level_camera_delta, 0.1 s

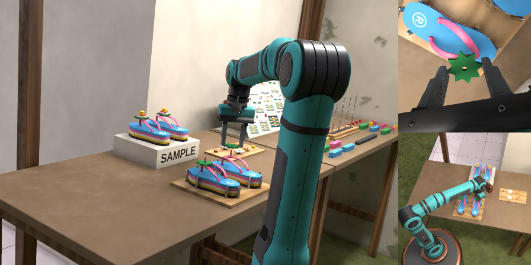R 150 398 1482, 0 100 0, -99 0 -12, 48. Camera 526, 3 25 97, 99 -11 0

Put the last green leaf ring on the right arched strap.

R500506500500500500490
